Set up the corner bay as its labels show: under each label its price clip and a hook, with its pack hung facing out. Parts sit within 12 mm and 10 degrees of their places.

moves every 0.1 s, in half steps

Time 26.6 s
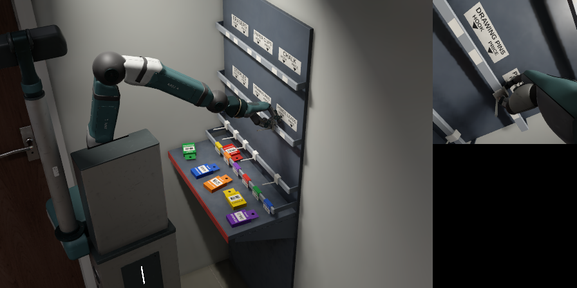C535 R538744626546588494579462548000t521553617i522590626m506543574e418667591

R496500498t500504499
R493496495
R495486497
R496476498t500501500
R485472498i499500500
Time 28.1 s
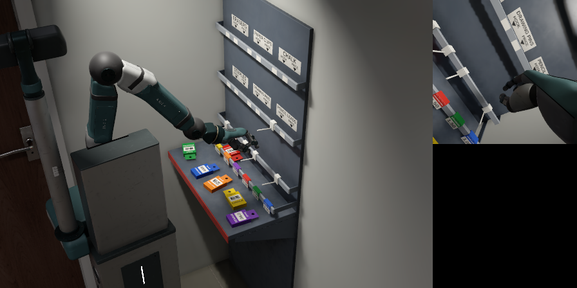C535 R520769621547588491578464551000t521557617i521590626m506543574e415666591

R572568478491506505500
R581558476491506505500
R581554476493504504500
R566544481494504503500
R548532484496502501500
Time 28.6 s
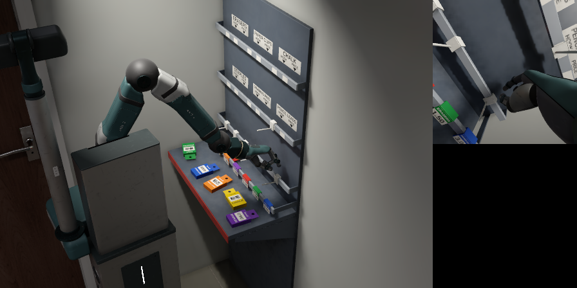C535 R539784615542589484581471550000t521557617i521590626m506543574e440674595

R526516490
hold
R501498499500500500500
hold
hold
Rt498490505i500496500
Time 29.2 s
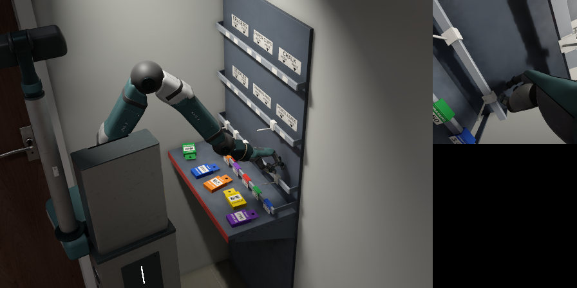C535 R541785614542589483582471550000t521557617i521590626m506543574e443676595

Rt498487506
Ri500496500
Rt499494503
hold
Rt499498501
Rt500499500
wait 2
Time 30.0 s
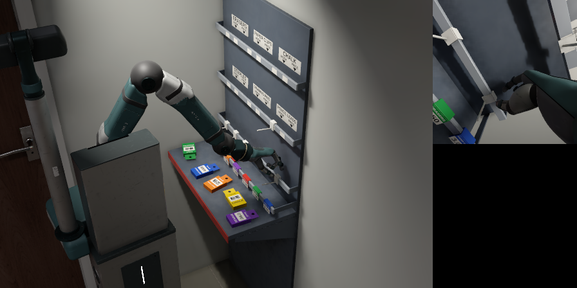C535 R541785614542589483582471550007t518543623i521586626m506543574e443676595

R503516503
R507534505
R507540505
R504534502
R499520501
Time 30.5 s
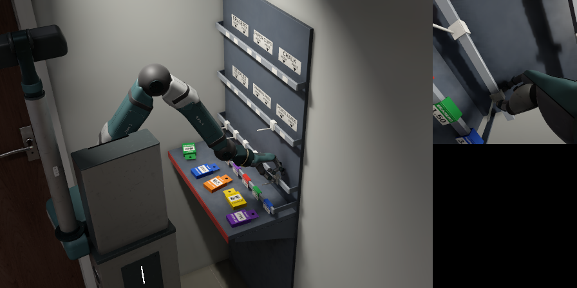C535 R542792615542589483582471550007t518543623i521586626m506543574e449680596

hold
hold
hold
Rt502512495i501493500
hold
Rt502510495i500493500
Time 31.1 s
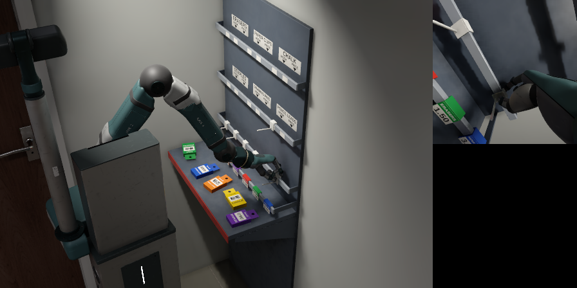C535 R542793615542589483581471550000t520552619i522580626m506543574e449680596

Rt501506496i499494500
Rt501507496i499493500
Rt502509494
Rt502512493
hold
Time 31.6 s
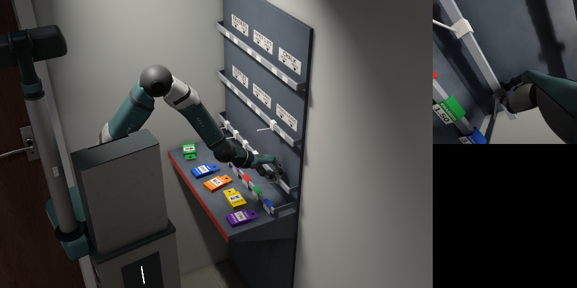C535 R542793615542589483581471550000t520555617i521579626m506543574e449680596

Ri500494499
R501500499t502509494
hold
hold
R501478501
